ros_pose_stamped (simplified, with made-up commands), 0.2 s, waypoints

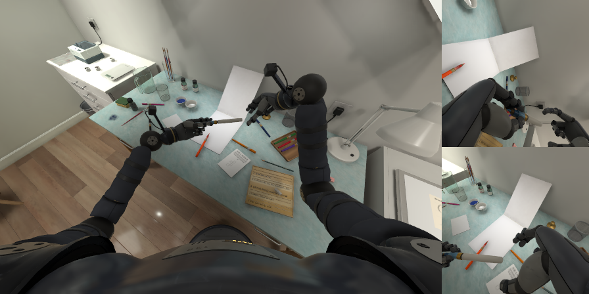R 533 -110 310, -6 56 -82, 97 -17 -19, 73, tips 15 5 124, 24 93 126, 6 94 125, -10 41 66, -21 39 60. L 535 47 271, 4 -99 14, -84 5 53, 5, tips 15 -33 124, 24 -53 126, 6 -54 125, -10 -40 61, -20 -36 57. Base. Head 0 55. Camera 123 0 700, 57 0 -82, 0 -100 0
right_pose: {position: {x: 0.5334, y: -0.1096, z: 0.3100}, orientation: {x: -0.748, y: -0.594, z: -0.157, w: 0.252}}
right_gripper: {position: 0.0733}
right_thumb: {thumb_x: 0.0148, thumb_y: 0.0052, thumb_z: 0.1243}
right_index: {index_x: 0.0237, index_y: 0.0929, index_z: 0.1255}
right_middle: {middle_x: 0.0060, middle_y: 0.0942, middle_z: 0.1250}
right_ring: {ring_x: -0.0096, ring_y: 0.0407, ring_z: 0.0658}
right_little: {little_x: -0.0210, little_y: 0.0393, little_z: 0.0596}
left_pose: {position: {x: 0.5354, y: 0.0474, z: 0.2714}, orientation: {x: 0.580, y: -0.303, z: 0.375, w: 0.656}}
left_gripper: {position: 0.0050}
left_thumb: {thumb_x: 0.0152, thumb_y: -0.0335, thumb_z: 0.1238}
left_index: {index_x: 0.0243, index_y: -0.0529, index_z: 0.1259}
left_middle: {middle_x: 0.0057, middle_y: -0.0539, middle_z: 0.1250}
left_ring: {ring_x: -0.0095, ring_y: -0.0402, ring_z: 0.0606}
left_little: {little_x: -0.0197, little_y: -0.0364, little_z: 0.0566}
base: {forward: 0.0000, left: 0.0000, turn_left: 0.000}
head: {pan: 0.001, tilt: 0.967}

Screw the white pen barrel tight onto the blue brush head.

right_pose: {position: {x: 0.5472, y: -0.1099, z: 0.3141}, orientation: {x: -0.741, y: -0.541, z: -0.196, w: 0.347}}
right_gripper: {position: 0.0548}
right_thumb: {thumb_x: 0.0148, thumb_y: 0.0122, thumb_z: 0.1243}
right_index: {index_x: 0.0237, index_y: 0.0819, index_z: 0.1255}
right_middle: {middle_x: 0.0060, middle_y: 0.0822, middle_z: 0.1250}
right_little: {little_x: -0.0216, little_y: 0.0394, little_z: 0.0592}
left_pose: {position: {x: 0.5496, y: 0.0474, z: 0.2837}, orientation: {x: 0.597, y: -0.301, z: 0.362, w: 0.650}}
left_gripper: {position: 0.0000}
left_thumb: {thumb_x: 0.0161, thumb_y: -0.0476, thumb_z: 0.1191}
left_index: {index_x: 0.0218, index_y: -0.0447, index_z: 0.1225}
left_middle: {middle_x: 0.0054, middle_y: -0.0463, middle_z: 0.1212}
left_ring: {ring_x: -0.0097, ring_y: -0.0404, ring_z: 0.0607}
left_little: {little_x: -0.0191, little_y: -0.0364, little_z: 0.0568}
base: {forward: -0.0001, left: 0.0000, turn_left: 0.000}
